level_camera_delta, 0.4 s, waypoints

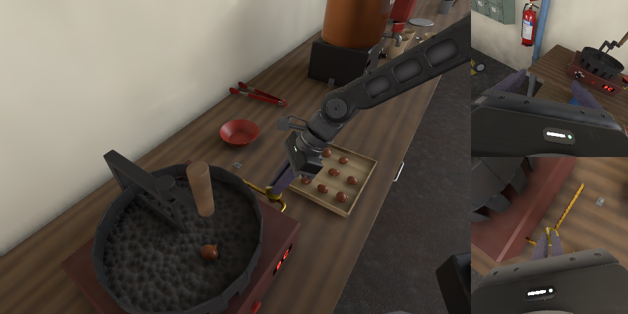R 75 533 440, -46 89 -5, -10 0 99, 10. L 162 387 -261, -87 35 35, 35 -7 93, 110. Camera 616, -4 69 72, 100 5 0

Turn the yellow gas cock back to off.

R498498501501493501524 L500500500
